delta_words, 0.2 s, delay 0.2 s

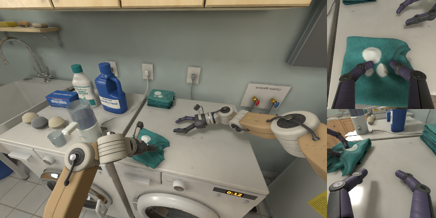R 70 461 493, -90 41 14, 21 14 97, 60, tips 0 -38 146, 0 38 146. L -72 456 371, 27 72 64, 92 0 -39, 34, tips 0 25 146, 0 -25 147. Base. Head -9 36. Camera 491, 0 58 81, 100 0 0

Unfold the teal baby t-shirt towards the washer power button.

R right 0 open 1t500500500i500501500 L down 6 open 1t500500500i500500500 B500500500
